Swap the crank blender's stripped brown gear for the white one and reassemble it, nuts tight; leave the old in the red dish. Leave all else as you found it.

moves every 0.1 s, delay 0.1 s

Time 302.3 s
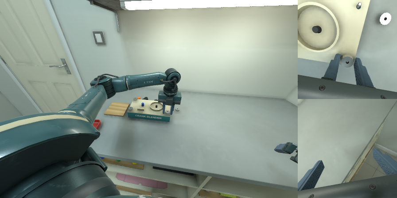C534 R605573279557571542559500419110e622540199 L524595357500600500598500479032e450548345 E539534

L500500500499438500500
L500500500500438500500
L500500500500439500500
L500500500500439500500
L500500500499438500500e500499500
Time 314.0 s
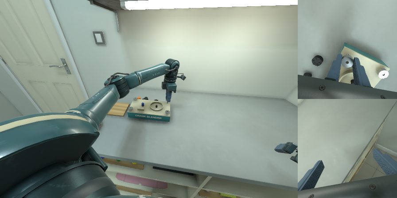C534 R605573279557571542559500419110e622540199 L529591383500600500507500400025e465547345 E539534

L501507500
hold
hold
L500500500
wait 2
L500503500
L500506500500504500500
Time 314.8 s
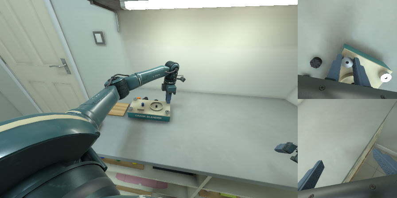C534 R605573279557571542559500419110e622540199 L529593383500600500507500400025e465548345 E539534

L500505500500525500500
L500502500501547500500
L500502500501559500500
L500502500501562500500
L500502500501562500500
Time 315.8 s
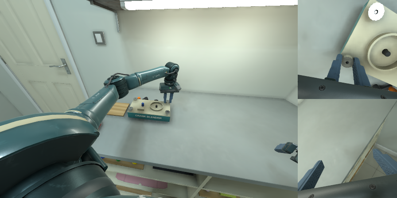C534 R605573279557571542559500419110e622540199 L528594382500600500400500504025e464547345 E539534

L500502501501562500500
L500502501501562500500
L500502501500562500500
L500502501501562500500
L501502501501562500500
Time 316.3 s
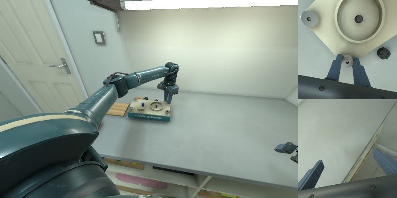C534 R605573279557571542559500419110e622540199 L528595383500600500461500592025e464546345 E539534

L501502501501563500500
L501502501501562500500
L501502501501562500500
L501502501501562500500
L501502500501562500500
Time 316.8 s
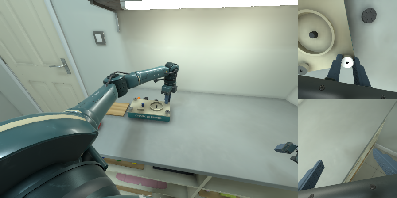C534 R605573279557571542559500419110e622540199 L528595383500600500566500575025e464546345 E539534

L501502500501562500500
L501502500501558499510
L501502500500538499507
L500502500500515500500
L500500500
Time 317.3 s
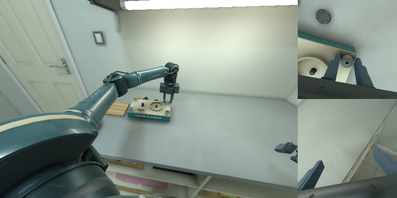C534 R605573279557571542559500419110e622540199 L529595383500600500599500487032e464545345 E539534

L500500500500496500500
L500499500500475500500
L500500500500452500500
L500500500500441500500
L500500500500439500500
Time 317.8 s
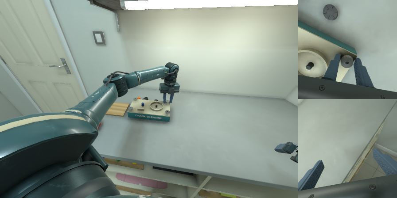C534 R605573279557571542559500419110e622540199 L529595383500600500598500519032e464545345 E539534

L500499500499438500500
L500500500499438499500
L500500500500439500500
L500500500500438500500
L501500500499438500500
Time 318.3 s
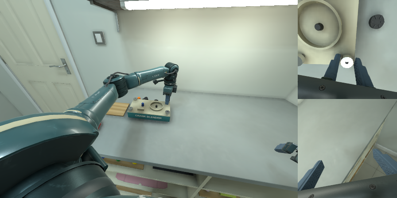C534 R605573279557571542559500419110e622540199 L528595383500600500526500597032e464546345 E539534

L500500500499439500500
L500500500500438500500
L500500500500438500500
L500500500499439500500
L500500500499438500500
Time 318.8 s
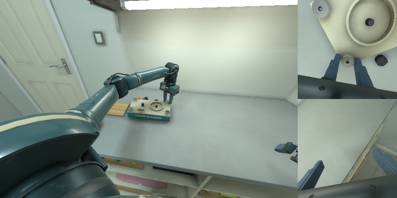C534 R605573279557571542559500419110e622540199 L529595383500600500424500565032e464547345 E539534

L500500500500439500500
L500500499500438500500
L500500500499439500500
L500500500499438500500
L500500500499438500500
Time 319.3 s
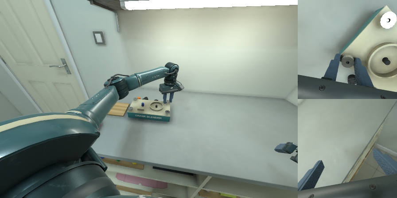C534 R605573279557571542559500419110e622540199 L529595383500600500409500460032e464548345 E539534

L500500499500438500500
L500500500500439500500
L500500500499443500468
L500500500499464500500
L500500500500485500500
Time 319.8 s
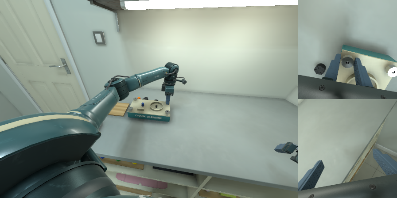C534 R605573279557571542559500419110e622540199 L529595383500600500494500400026e464550345 E539534

hold
L500500500500504500500
L500500500500526500500
L500500500500548500500
L500500500501559500500
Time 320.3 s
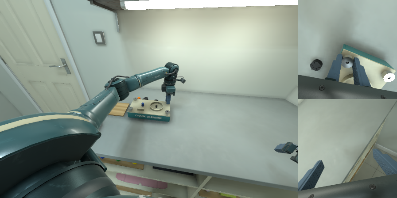C534 R605573279557571542559500419110e622540199 L529595383500600500492500400024e464550345 E539534

L500500500501562500500
L500500500501561500500
L500500500501562500500
L500500501501561500500
L500500501501561499500
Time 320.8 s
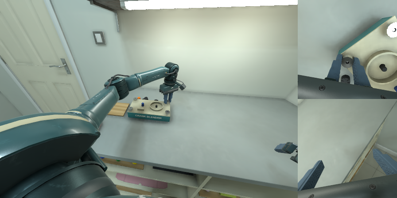C534 R605573279557571542559500419110e622540199 L528595382500600500413500451024e464548345 E539534

L500500501501561499500
L501500501501562499500
L501500501501562499500
L501500501501562499500
L501500500501562499500
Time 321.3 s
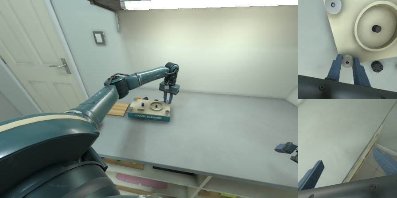C534 R605573279557571542559500419110e622540199 L528595383500600500425500566024e464547345 E539534

L501500500501561499500
L501500500501562500500
L501500500501562500500
L501500500501562500500
L501500500501561500500
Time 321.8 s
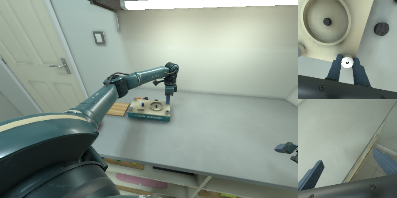C534 R605573279557571542559500419110e622540199 L528595383500600500527500596024e464546345 E539534

L501500500501561500500
L501500500501562500500
L501500500501562499500
L501500500500558499500
L501500500500536499500
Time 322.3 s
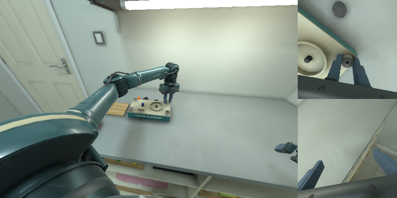C534 R605573279557571542559500419110e622540199 L528595383500600500599500517024e464546345 E539534

L501500500500514499500
hold
hold
L501500500500500499510
L500500500500500499508
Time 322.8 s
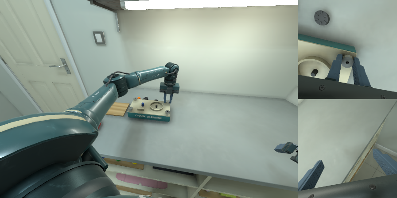C534 R605573279557571542559500419110e622540199 L528595383500600500599500485024e464545345 E539534

hold
hold
L500501500500496500500
L500500500500475500500
L500500500500452500500
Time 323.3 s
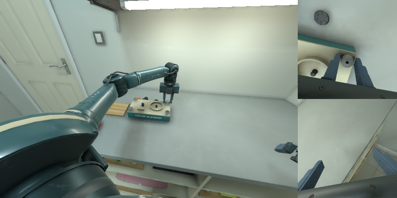C534 R605573279557571542559500419110e622540199 L528595383500600500599499486032e463546345 E539534

L500500500500441500500
L500501500499439500500
L500500500499438500500
L500500500499439500500
L500500500499439500500
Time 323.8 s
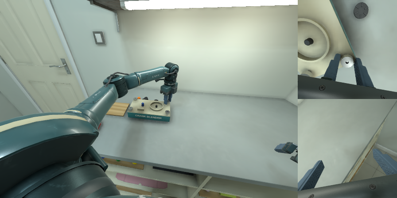C534 R605573279557571542559500419110e622540199 L529595383500600500565500576032e464546345 E539534

L500500500499438500500
L500500500500439500500
L500500500500439500500
L500500500499438500500
L500500500499438500500e500498500
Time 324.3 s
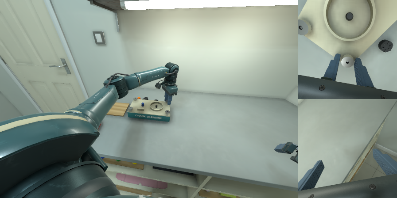C534 R605573279557571542559500419110e622540199 L529595383500600500460500591032e464547345 E539534

L500500500500439500500
L500500500500439500500
L500500500499439500500
L500500500499438500500
L500500500499439500500
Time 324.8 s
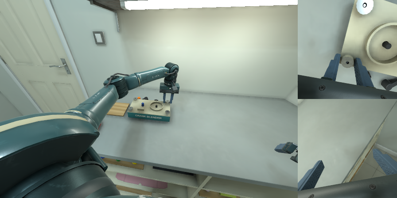C534 R605573279557571542559500419110e622540199 L529595383500600500401500514032e464547345 E539534

L500500500500438500500
L500500500500438500500
L500500500499439500500
L500501500499439500500
L500500500499443500468
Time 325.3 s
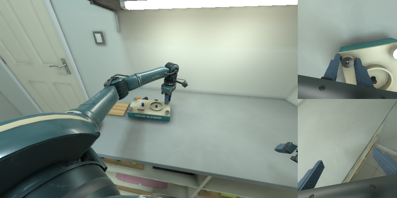C534 R605573279557571542559500419110e622540199 L529595383500600500444501417032e464549345 E539534

L500500500500463500500
L500500500500485500500
hold
L500500500500504500500
L500500500500525500500
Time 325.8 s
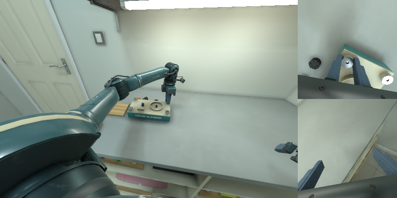C534 R605573279557571542559500419110e622540199 L529595383500600500508500400025e464549345 E539534

L500500500500548500500
L500500500501559500500
L500500500501562500500
L500500500501562500500
L500500501501562500500
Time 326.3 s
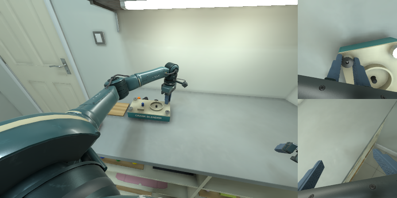C534 R605573279557571542559500419110e622540199 L528595382500600500434500425025e464548345 E539534

L500500501501561500500
L500500501501561499500
L500500501501562499500
L501500501501562499500
L501500501501562499500
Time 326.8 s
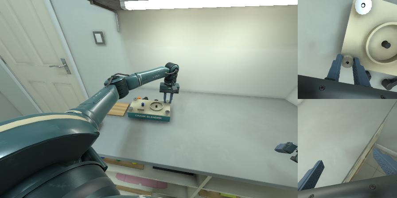C534 R605573279557571542559500419110e622540199 L528595383499600499401500516025e464547345 E539534

L501500501501561499500
L501500501501562499500
L501500500501562499500
L501500500501562499500
L501500500501562499500
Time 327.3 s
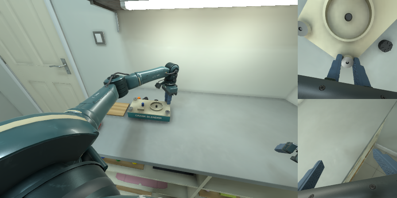C534 R605573279557571542559500419110e622540199 L528595383500600500482500598025e464546345 E539534

L501500500501561500500
L501500500501561500500
L501501500501562500500
L501501500501562500500
L501501500501562499500
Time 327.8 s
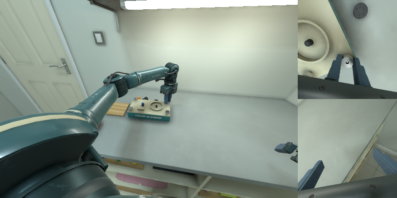C534 R605573279557571542559500419110e622540199 L528595383500600500581500559025e464546345 E539534

L501501500500557499510
L501500500500537499507
hold
L499500500501502500500
L499500500500496500500
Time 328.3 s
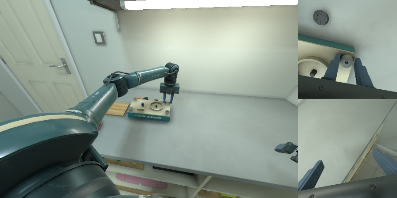C534 R605573279557571542559500419110e622540199 L529595383500600500599500485032e464545345 E539534

L500500501500475500500
L500500501499452500500
L500500500499441500500
L500500500500439500500
L500500500500439500500
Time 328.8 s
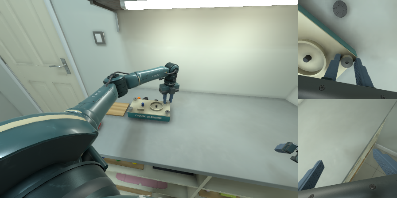C534 R605573279557571542559500419110e622540199 L529595383500600500591500541032e464546345 E539534

L500501500499438500500
L500501500499438500500
L500500499500439500500
L500500499500439500500
L499500500499439500500
